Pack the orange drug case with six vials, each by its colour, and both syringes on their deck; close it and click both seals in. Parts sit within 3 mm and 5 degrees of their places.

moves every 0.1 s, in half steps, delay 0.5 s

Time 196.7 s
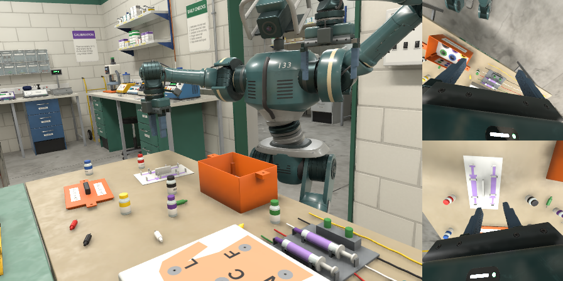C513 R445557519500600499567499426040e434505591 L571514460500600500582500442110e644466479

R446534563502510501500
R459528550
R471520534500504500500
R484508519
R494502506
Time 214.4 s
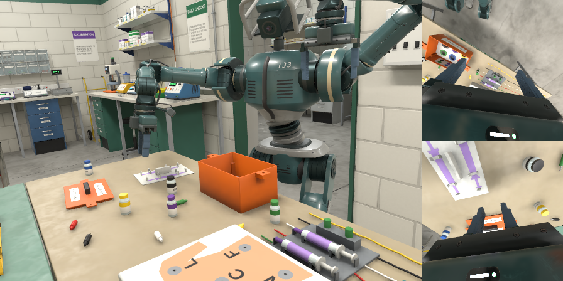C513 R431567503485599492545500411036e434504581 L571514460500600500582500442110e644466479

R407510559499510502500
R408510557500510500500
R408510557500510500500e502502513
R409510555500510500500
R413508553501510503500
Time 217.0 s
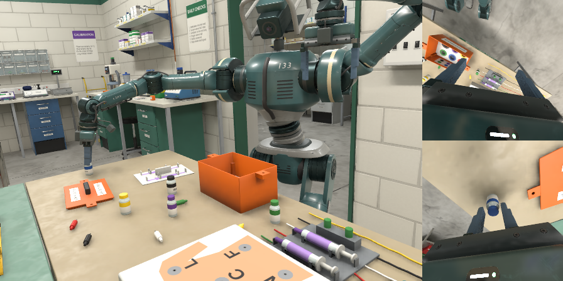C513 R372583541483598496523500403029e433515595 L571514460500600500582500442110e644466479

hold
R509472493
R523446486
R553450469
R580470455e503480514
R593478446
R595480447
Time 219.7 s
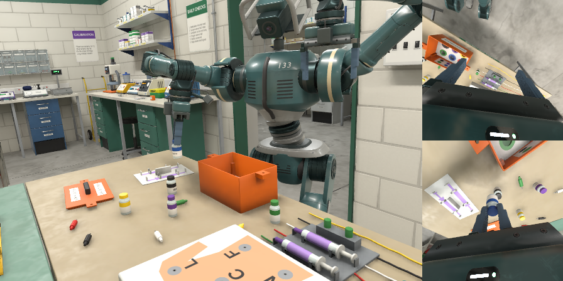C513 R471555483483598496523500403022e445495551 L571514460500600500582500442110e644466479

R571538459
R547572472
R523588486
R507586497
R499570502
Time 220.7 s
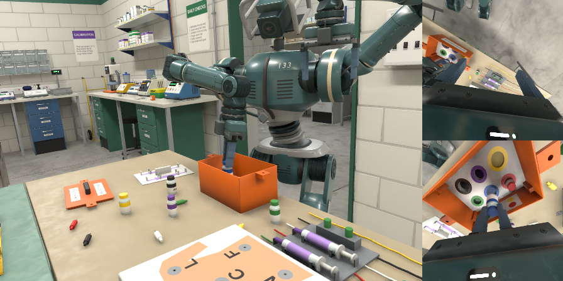C513 R503572464483598496523500403022e467503525 L571514460500600500582500442110e644466479

hold
R500504500
R500510500
R500512500
R500512500
R502512501
R500512500
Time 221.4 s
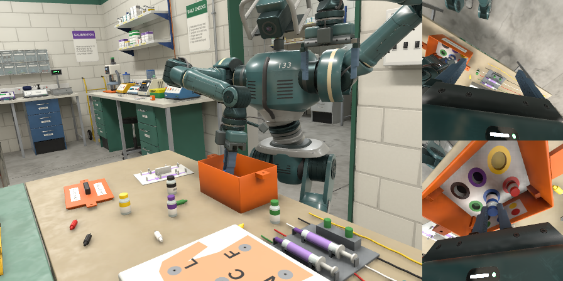C513 R503576464483598496523500403022e467504524 L571514460500600500582500442110e644466479

R500510500
R500510500
R501510498
R501512498
R500508500
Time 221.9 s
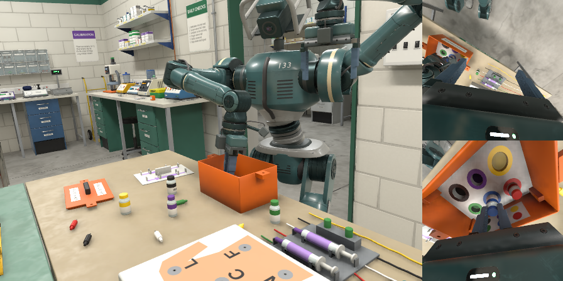C513 R503579464483598496523500403022e467506524 L571514460500600500582500442110e644466479

hold
hold
hold
R500502500500500500510
R500502500500500500508
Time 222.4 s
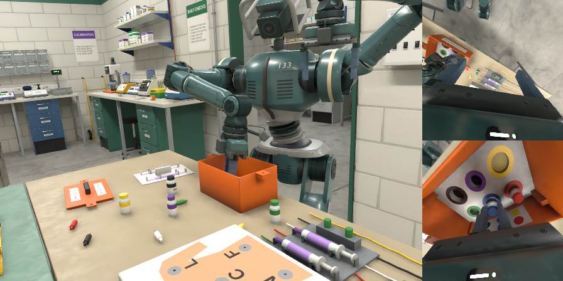C513 R503582464483598496523500403022e468508523 L571514460500600500582500442110e644466479

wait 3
R500484500
R500458500
R500434500
R500422500
R500432500
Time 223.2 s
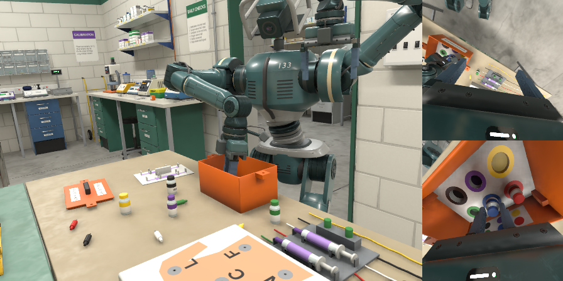C513 R503582464483598496523500403030e468508523 L571514460500600500582500442110e644466479

R498450499
R498470499
R500488500
hold
hold
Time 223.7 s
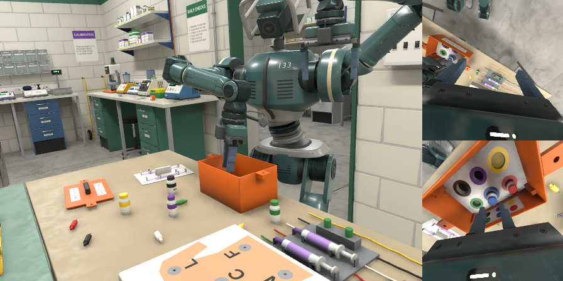C513 R503567464483598496524500403030e467500525 L571514460500600500582500442110e644466479

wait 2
B501498498
B503493495
B507487490
B511480485
B514474481
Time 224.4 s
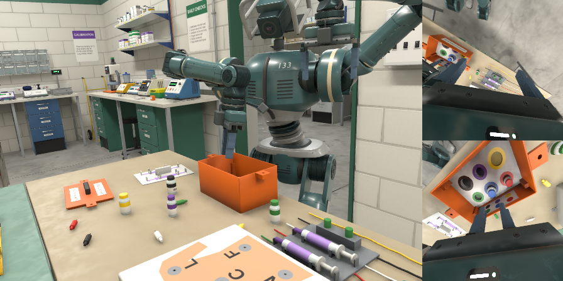C513 R503562464483598496523500403030e467498526 L571514460500600500582500442110e644466479

B515470478
B517467475
B518466474
B517466475
B516468477
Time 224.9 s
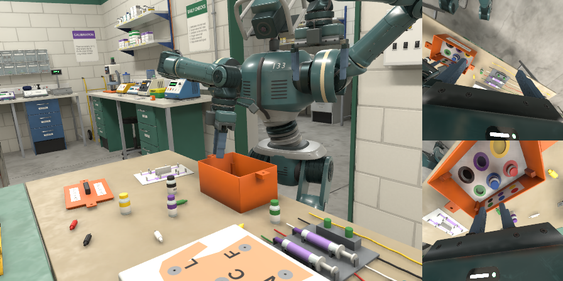C513 R492562467483598496520500402030e456498531 L560514461499600500579500439110e631466477

B515471479
B513476481
B510481485
B506488491
B503495496
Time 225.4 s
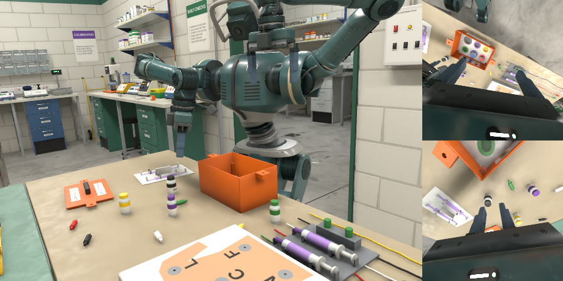C513 R463562478483599498511500401030e433498545 L530514465500600500573500432110e602466474

hold
hold
hold
hold
hold
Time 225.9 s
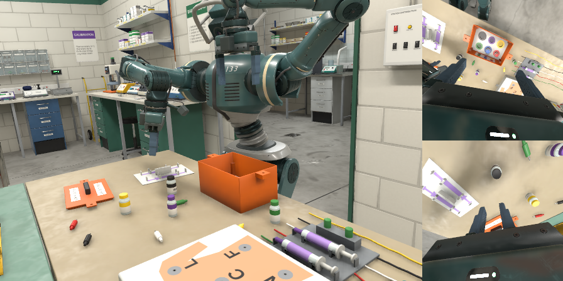C513 R447562486483599499505500400030e423498553 L513514469500600500570500428110e588466474

hold
hold
L502500497
L507500492499496502500
L513498487499494502500
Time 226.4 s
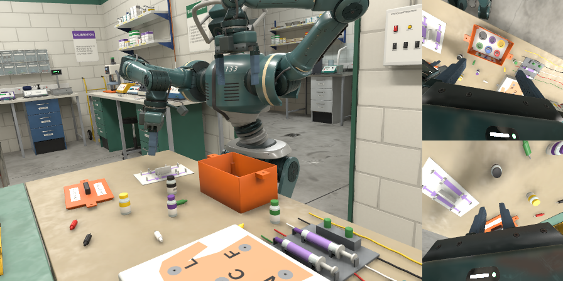C513 R447562486483598499505500400030e423498553 L513514469500600500570500428110e588466474

L518498481498492503500e521508508
L524498475500490504500e529510510
L529500471501488505500e533516508
L534502467500484507500e537522508
L538504464500484507500e540526510
L542506465500484507500e542532508
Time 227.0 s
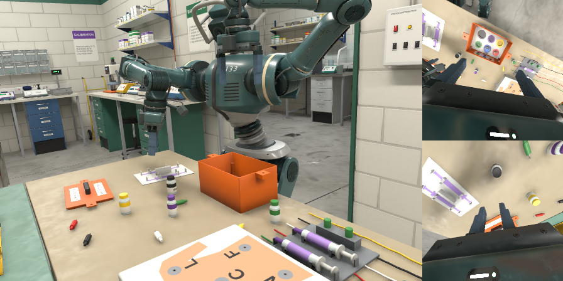C513 R447562486483598499505500400030e423498553 L515513466498600499572501431110e591467474

L545512464502484508500e543540507
L544518466504484509500e542546504
L541524466504484509500e538550502
L537530469507486509500e535554500
L533536473507488509500e528558496
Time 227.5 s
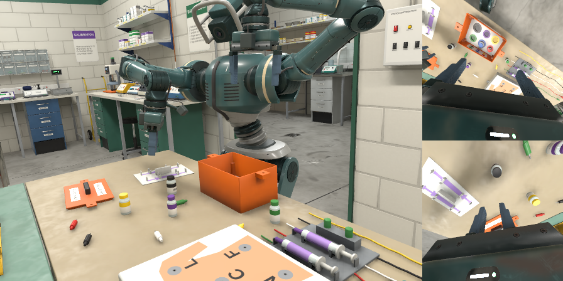C513 R447562486483598499505500400030e423498553 L524514458492600499580506441110e599472476

L524542475507492509500e524562491
L515546479509496508500e515562486
L506548482510498506500e507564481
L498550487509500505500e499562478
L487550490508504502500e490558473
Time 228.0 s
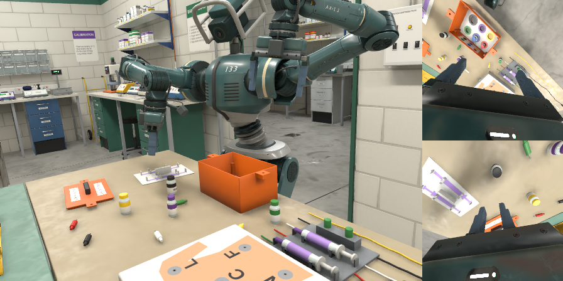C513 R447562486483598499505500400030e423498553 L536520449483598502587516454110e610485477

L478548494506508501500e482554468
L470544496504510500500e477550465
L465538500501512498500e470536464
L461536502500514496500
L460530501499516495500
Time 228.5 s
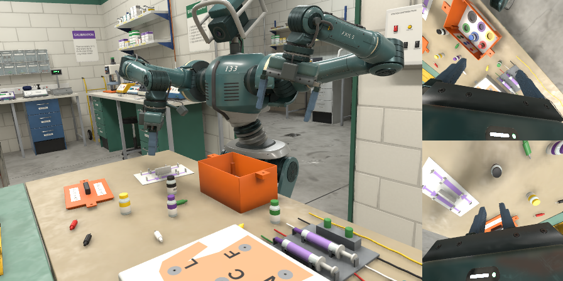C513 R447562486483598499505500400030e423498553 L538534443476596511587527458110e613506471

Re502500501 L460524501497516493500e458514465
L462518501493516491500e459502471
Re500500500 L460512501492516490500e456494469
L462512501490514489500e457494474
Re499500502 L470508499489512491500e464490478
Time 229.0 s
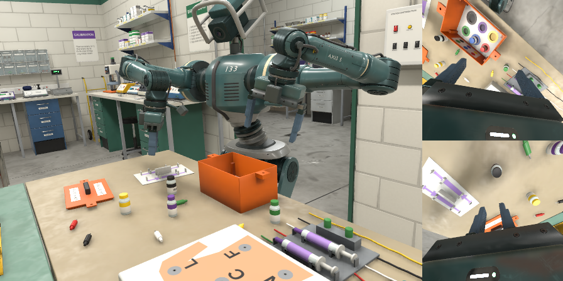C513 R447562486483598499505500400030e423498553 L529544443479596516582526449110e607515464

L475504499489512491500e468486483
L479500497489510491500e470484487
L481500496489510491500e472482488
L486498496491508492500e476486490
L490498497492506493500e481484493
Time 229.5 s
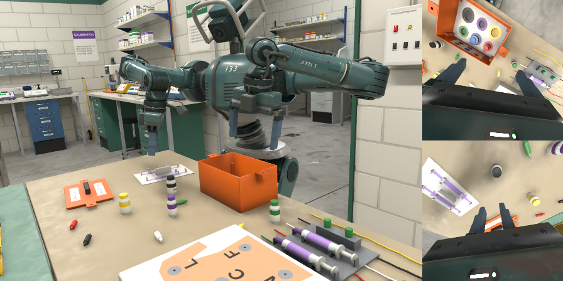C513 R447562486483598499505500400030e423498553 L519549443489599512576516437110e595516456

L493498496493504496500
L495498497495502497500
hold
L498500499
hold
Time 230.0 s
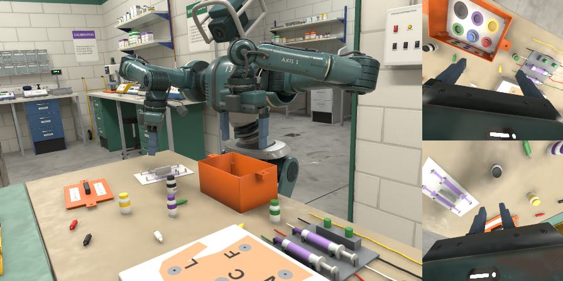C513 R447562486483598499505500400030e423498553 L514549442498600503570504429110e587512452

hold
L516520484500502500460
L532540466500502500460
L545556452500500500460
L549564445500500500460
L548568447500500500460
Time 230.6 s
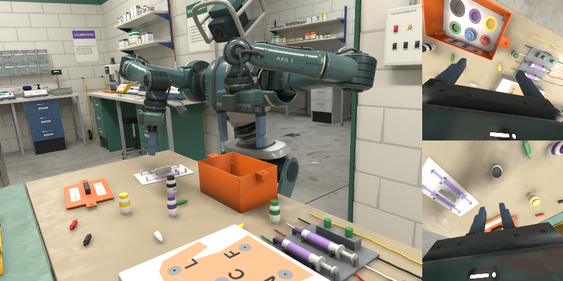C513 R447562486483598499505500400030e423498553 L513549442500600500570500428110e585510451

L541564455499500502460
L526556471500500500460
L513544487500500500500
L502522497
L500506500
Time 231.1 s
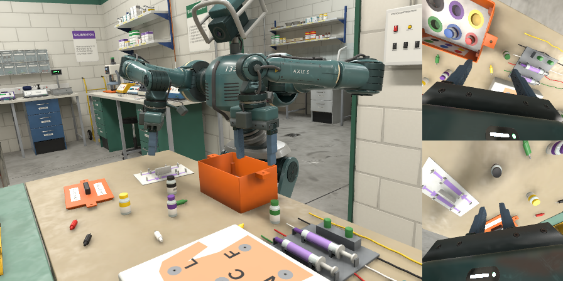C513 R447562486483598499505500400030e423498553 L523562431500600500569500428077e594515455

L500500500
hold
L500504500
L503522495
L507540492
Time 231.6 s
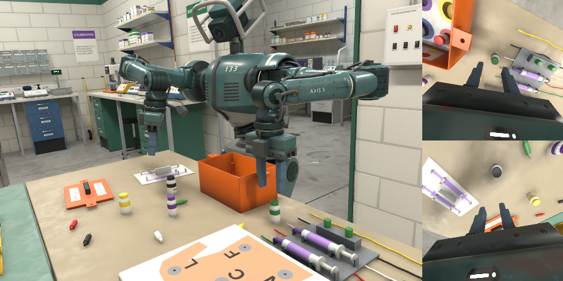C513 R447562486483598499505500400030e423498553 L528573425500600500569500428033e596517456

L506546494
L501540498
L498522499
L500508500
hold
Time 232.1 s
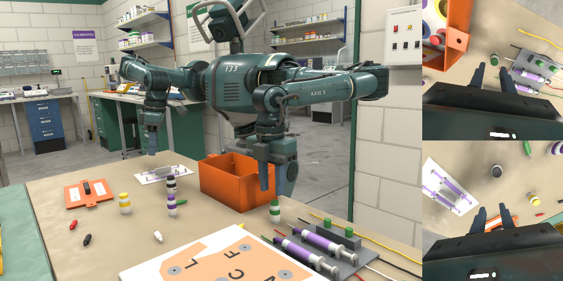C513 R447562486483598499505500400030e423498553 L529578425500600500569500428033e596517456

L500500500500500500477
hold
hold
hold
hold
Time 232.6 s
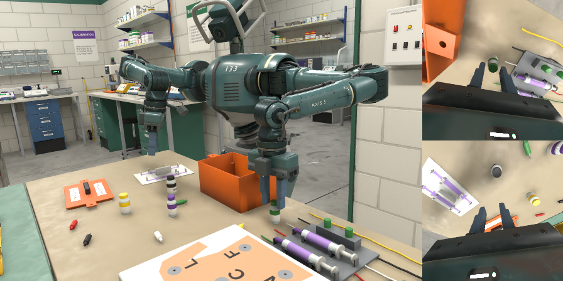C513 R447562486483598499505500400030e423498553 L530584424500600500569500428033e596518456

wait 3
R479498520501500498500 L500468500
R456494543500500496500 L502436501
R438492561499500495500 L502412501
R428490569500500493500e465498542 L501400503e498480499
R427490571501500494500e450502584 L494398510
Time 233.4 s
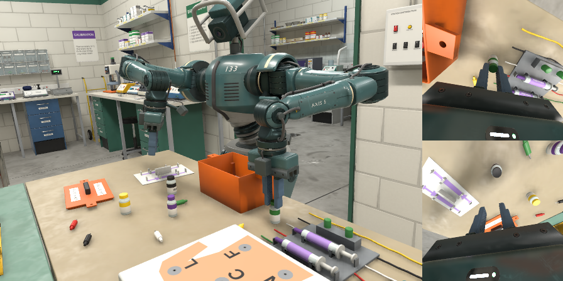C513 R447562486483598499505500400030e423498553 L529584424500600500569500428018e596518456

R426490573500500493500e452504592 L487404522
R424492573500500493500 L469434549
R425492572501500494500 L454468570
R427490571501500494500 L445498581
R426490573501500494500 L444518586500500500500
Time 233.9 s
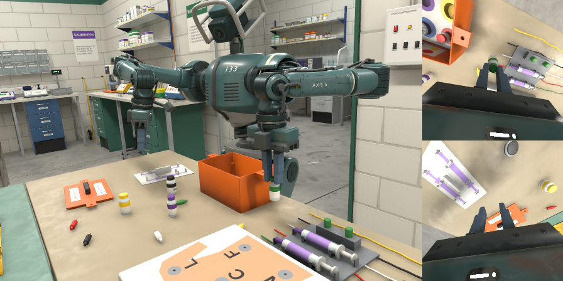C513 R432560499487599500505500400030e410497571 L529563425499600500569500428018e596514457

R425490572502500492500 L444528586
R426490570502500492500 L444530586
R430492567501500494500e498506566 L444528583
R435492562500500496500e502502559 L445528584
R451492547 L445530584
